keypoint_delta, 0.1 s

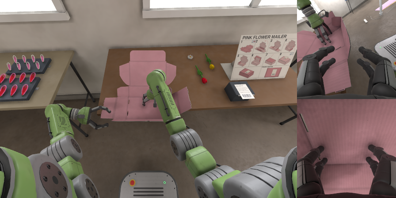R 36 689 458, -1 99 14, -100 -1 -1, 111, tips 19 -64 146, 18 63 146, -18 62 147, -18 -62 147. L -234 664 332, 94 35 3, -16 51 -85, 60, tips 18 38 146, 18 -38 147, -18 -38 147, -18 38 147. Base. Head 0 55. Camera 1468, 0 82 57, 100 0 0

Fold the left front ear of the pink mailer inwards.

R500509499497500500506501501t500502501i500501501m500500500r500500500 L521500501499502496501498504t500500500i500500500m500500500r500500500 B500500500
